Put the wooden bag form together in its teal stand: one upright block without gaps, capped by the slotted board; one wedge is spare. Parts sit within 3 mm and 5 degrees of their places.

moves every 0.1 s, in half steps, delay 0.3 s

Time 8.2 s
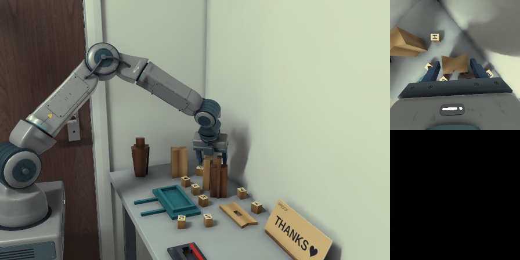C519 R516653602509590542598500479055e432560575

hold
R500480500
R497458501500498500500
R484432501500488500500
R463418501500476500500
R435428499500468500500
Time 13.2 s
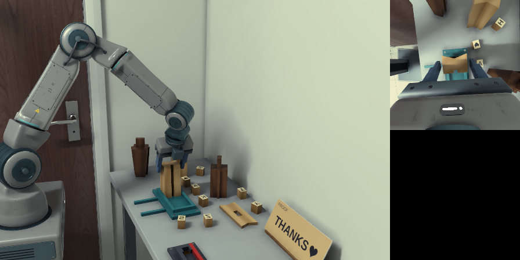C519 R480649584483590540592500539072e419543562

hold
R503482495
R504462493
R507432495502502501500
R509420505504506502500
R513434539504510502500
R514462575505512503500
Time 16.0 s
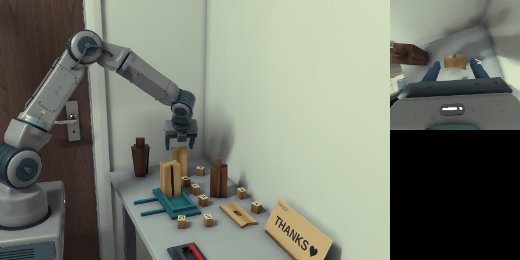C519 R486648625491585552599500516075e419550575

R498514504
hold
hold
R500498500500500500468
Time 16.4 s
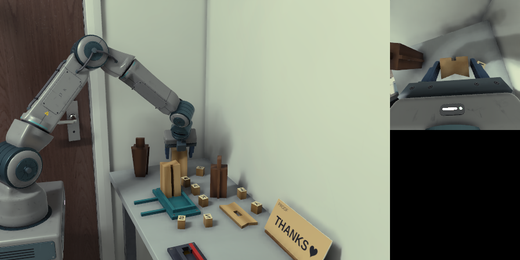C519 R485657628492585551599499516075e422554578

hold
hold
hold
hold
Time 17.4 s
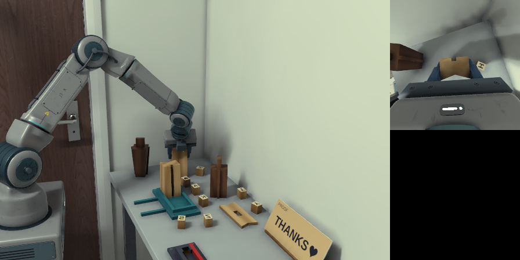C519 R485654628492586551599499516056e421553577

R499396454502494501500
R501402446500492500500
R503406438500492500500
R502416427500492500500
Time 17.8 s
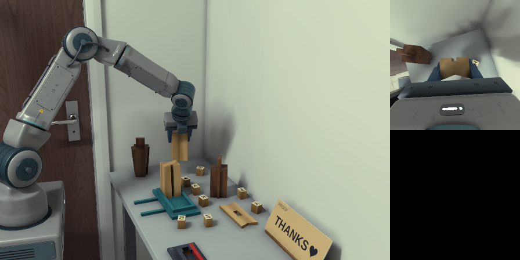C519 R485634622490585552598500520056e415545571

R501424417500492500500
R502440406500492500500
R503454400500494500500
R505474392500494500500
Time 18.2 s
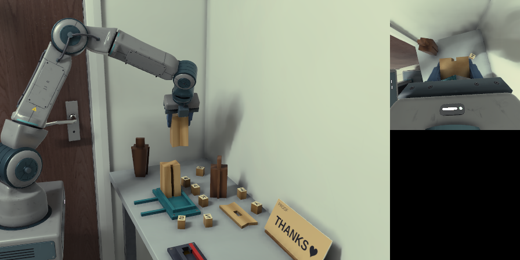C519 R486617608487585551597499525056e411539561

R504490389498494499500
R503512391498494499500
R504534398498494499500e521504486
R505560412499492502500
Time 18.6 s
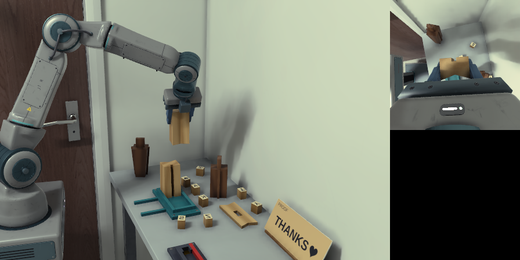C519 R487610587485585550596499530056e411536552

R504582432499492502500
R501598455499492502500
R499606472499492502500
R499604488499492502500
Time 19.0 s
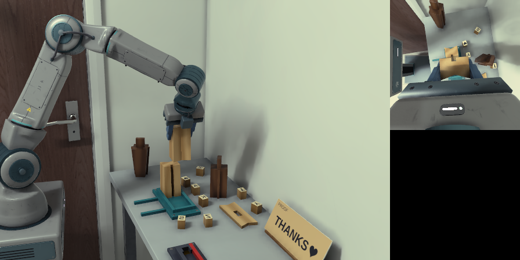C519 R488621569483585549594499534056e417538551

R500594496498494499500
R498570499
R498548499500498500500e522520514
R501526498
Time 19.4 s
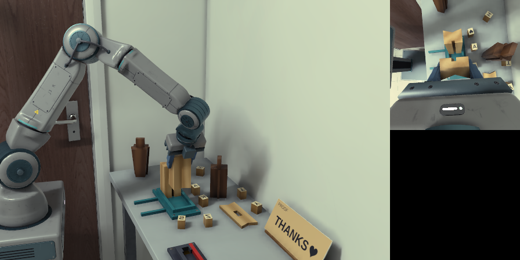C519 R488642565480585548592500539056e427545553

hold
R500500500
hold
hold
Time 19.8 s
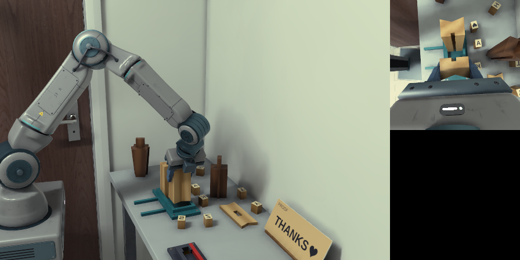C519 R488649565479585548592500540056e431548555

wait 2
R501502498
R502506496
R502510496
R501510498
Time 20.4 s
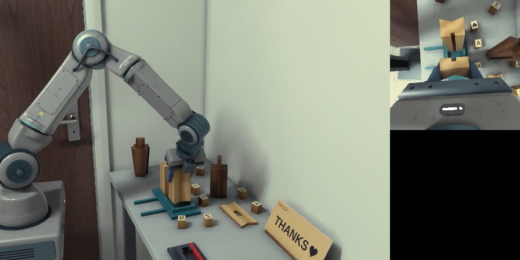C519 R488649565479585548592500540056e431548555

R500510500
R500510500
R500510500
R501510498
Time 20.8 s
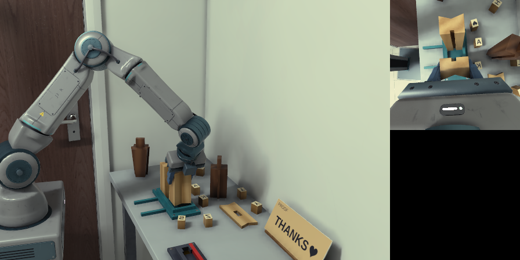C519 R488651565479585548592500540056e432549555

R499510497
R499510497
R501510498
R501510498
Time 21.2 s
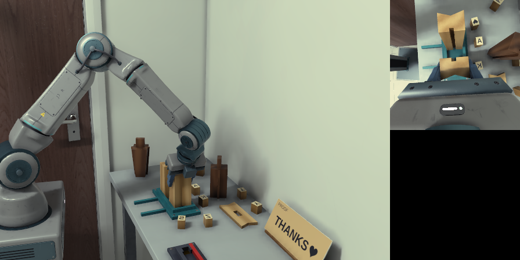C519 R488653565479585548592500540056e433550555

hold
R500500500
hold
hold
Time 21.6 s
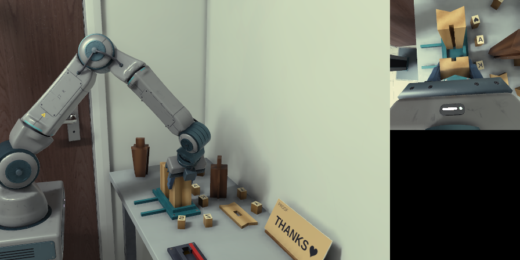C519 R488654564479585548592500540056e434550555

hold
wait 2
R500500500498500499516
hold
hold
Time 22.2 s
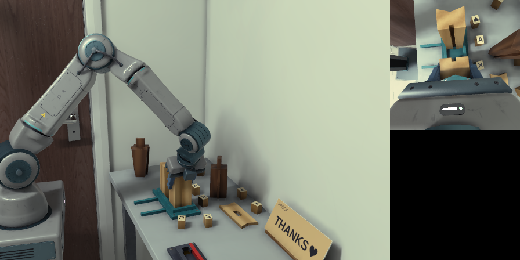C519 R488654564479585548592500540056e434550555

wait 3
R501480498
R503456495
R501426494501504498500
R496408500500508500500
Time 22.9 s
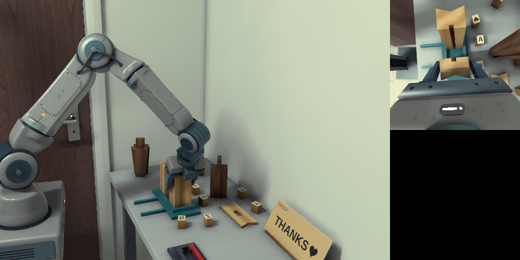C519 R488654564479586547592500540072e433550555

R484404521500512500500
R471414546500514500495
R456436570502514501500
R448458581500514500494
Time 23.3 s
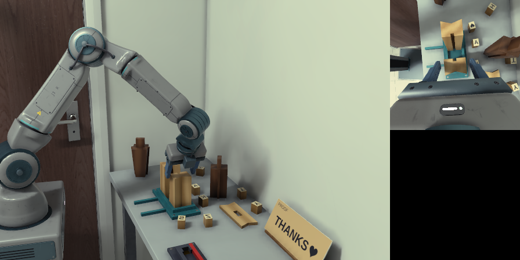C519 R488639564481586548593500536072e423542552

R444480590500516500500
R443490592500516500495
R442496594500516500500
R442500594500514500495
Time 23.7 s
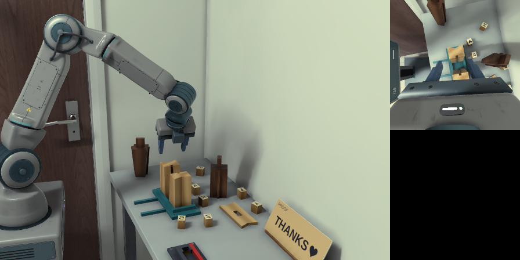C519 R479627578487586549596500527062e408534550

R442500594500516500500
R442500594500516500500
R444500593500516500500e464494504
R444504593500514500500
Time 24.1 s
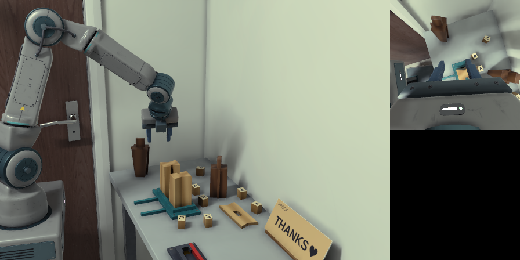C519 R467627597492586550599500516052e397531548

R447508587500514500500
R454512578503512499500
R468518556503510499500
R485522533
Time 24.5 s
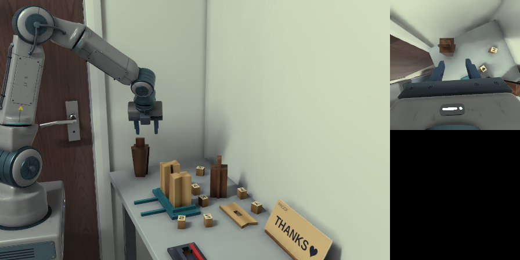C519 R456627615497587550600500506052e391530549

R495516513500504500500
R500506504
hold
R500500500
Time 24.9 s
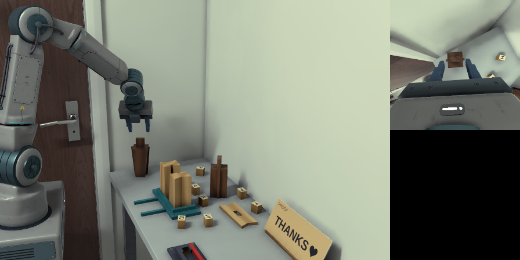C519 R450631625501586551600499500052e391531552

hold
hold
R499510502
R499520506
R499536511499498502500
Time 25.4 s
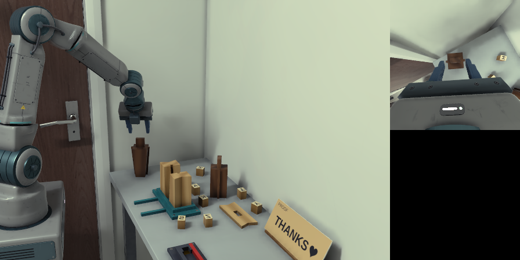C519 R450632625501586551600499499052e391531553

R502544513
R502546513
R500542513
R500532509
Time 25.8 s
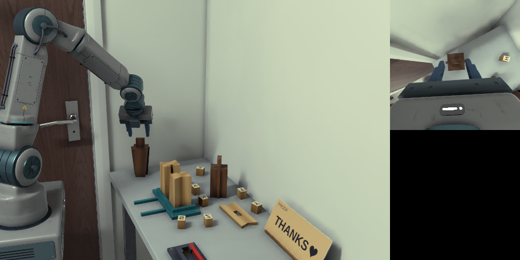C519 R450638627500586551600500500052e393533557

R501522507
R501510503
hold
R500500500
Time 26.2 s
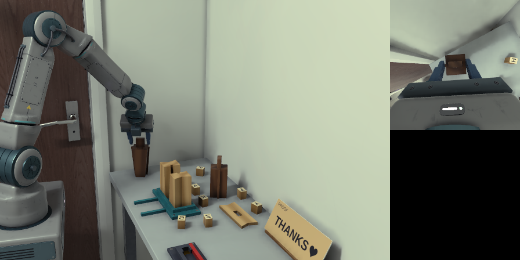C519 R450645629500586551600500500052e396535562

R500500500500500500467
hold
hold
hold
hold
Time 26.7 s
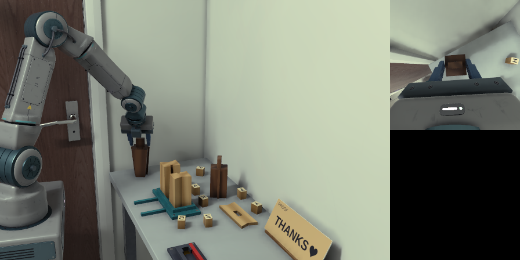C519 R450645630500586551600500500034e396535563

hold
R500476500
R501450498501504498500
R505426491508514493500
R507418483515524490500
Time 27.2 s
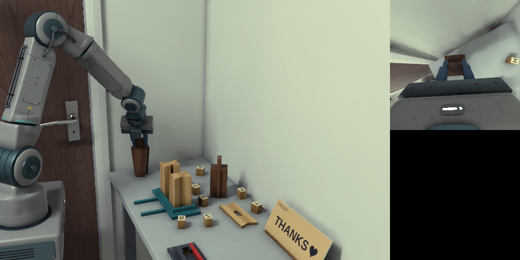C519 R450644630500586550600500500032e396535562

R510422476519528485500
R512430473523530483500
R513438471525528482500
R515440467525528484500
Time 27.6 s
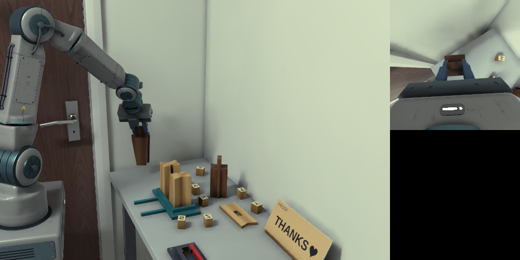C519 R451629627513582556599494486032e389530548

R517440459524530485500
R519442456523532487500
R519450451518532491500
R522458450515532497500
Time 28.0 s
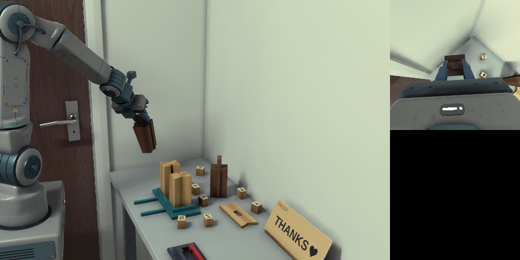C519 R455617621534568565593487464032e382527532

R525464448511532501500
R528468447509532505500e502508440
R532474444505532507500e523510431
R538486436501534516500e542516425
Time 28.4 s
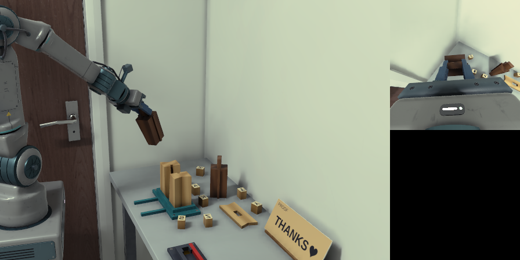C519 R459608611551560562582489443032e378528519

R546492429498534521500
R548500430493532526500
R549504433490528528500
R552508432487526529500
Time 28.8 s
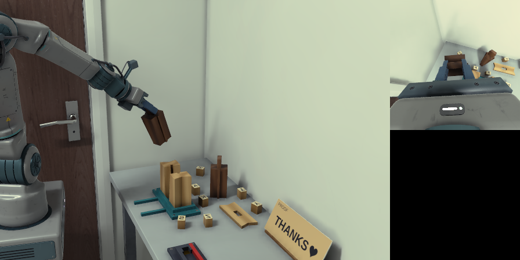C519 R467605598558564550567496426032e384530505

R553508433485524528500
R554510431484524526500
R551510434487524520500
R539516448492520511500
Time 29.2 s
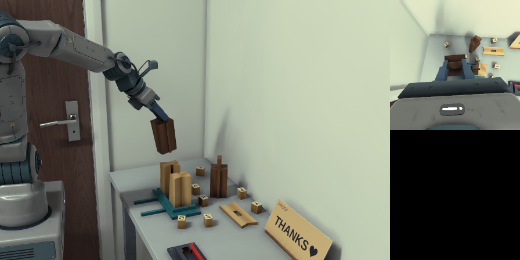C519 R478606585551579533553501415032e393533502

R524518467497512505500
R510514485500506500500
R504506493
hold
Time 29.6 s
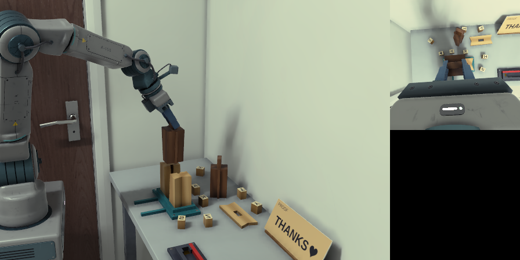C519 R486609575546586521541500409032e397532505

hold
hold
R501508498
R502516496
R502530496
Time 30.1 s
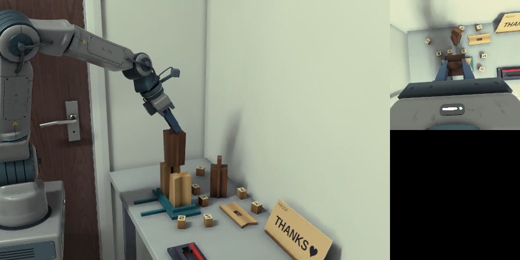C519 R486610574547586521540500408032e397532505

R501536498498500499500
R500544500
R500546500
R500544500
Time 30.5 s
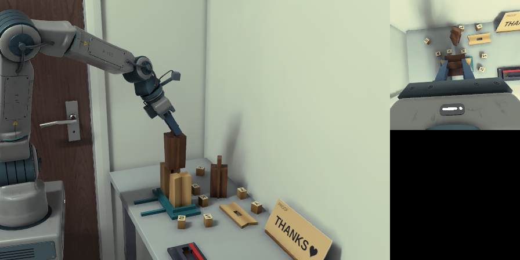C519 R487614573547586521540500408032e398532507

R500536500
R499530502
R498524499
R500516500
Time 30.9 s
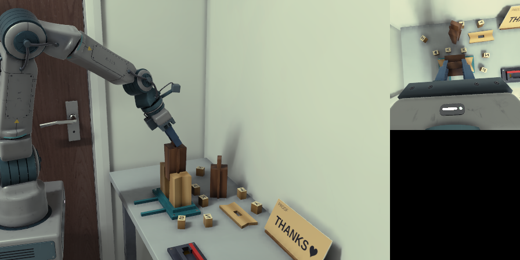C519 R487623573547586520540500408032e400532512

hold
R500500500
hold
hold
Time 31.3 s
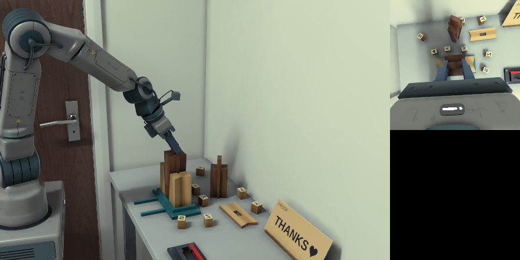C519 R487628573547586520540500408032e402532513

hold
R500502500
R500506500
R499510502
R499510502
R500512500
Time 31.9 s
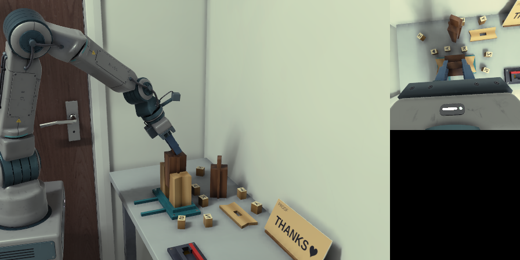C519 R487628573547586520540499408032e402532513

R500512500
R500512500
R500510500
R500510500
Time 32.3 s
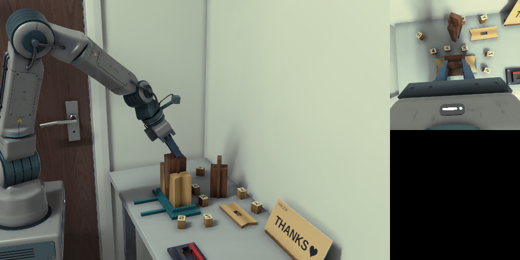C519 R487631574547586520540500408032e403532514

R500512500
R498512499
R498510499
R500510500
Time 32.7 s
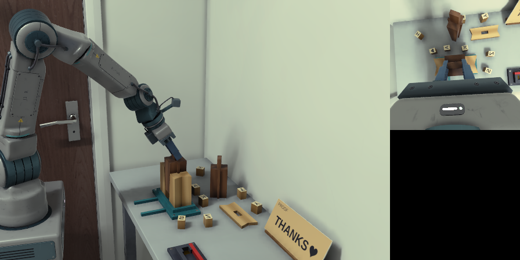C519 R487633574547586520540500408032e405532515

R500510500
R500512500
R500510500
R500512500
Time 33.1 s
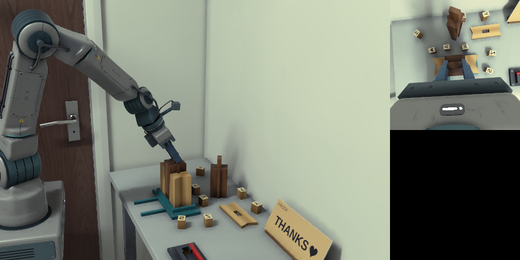C519 R487636574547586520540500408032e406532516

R500512500
R500512500
R500510500
R498510499
